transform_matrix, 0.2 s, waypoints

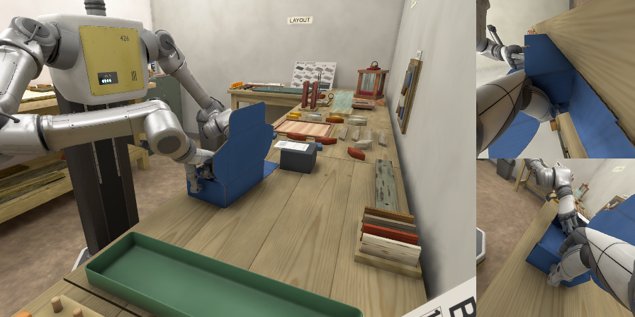R 581 -93 42, 1 11 -99, -1 99 11, 0, tips 18 39 120, 19 60 123, 7 51 67, -11 46 60. L 619 113 32, 86 4 -51, -5 100 0, 0, tips 18 -44 133, 26 -57 135, 6 -57 135, -11 -47 60. Base. Camera 1046 -610 407, -52 77 -37, 83 56 0
right matrix: -1.000 -0.012 0.015 0.581 -0.010 0.993 0.115 -0.093 -0.016 0.115 -0.993 0.042; gripper: 0.000; thumb: 0.018 0.039 0.120; index: 0.019 0.060 0.123; middle: 0.007 0.051 0.067; ring: -0.011 0.046 0.060
left matrix: -0.506 -0.050 0.861 0.619 -0.027 0.999 0.043 0.113 -0.862 -0.001 -0.506 0.032; gripper: 0.000; thumb: 0.018 -0.044 0.133; index: 0.026 -0.057 0.135; middle: 0.006 -0.057 0.135; ring: -0.011 -0.047 0.060
base: 0.000 0.000 0.000

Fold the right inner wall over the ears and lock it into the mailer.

right matrix: -1.000 -0.014 -0.001 0.582 -0.014 0.992 0.124 -0.093 0.000 0.124 -0.992 0.025; thumb: 0.020 0.060 0.113; index: 0.023 0.043 0.112; middle: 0.007 0.049 0.068
left matrix: -0.496 -0.050 0.867 0.621 -0.024 0.999 0.044 0.115 -0.868 0.001 -0.496 0.026; thumb: 0.022 -0.081 0.112; index: 0.020 -0.037 0.125; middle: 0.005 -0.038 0.123
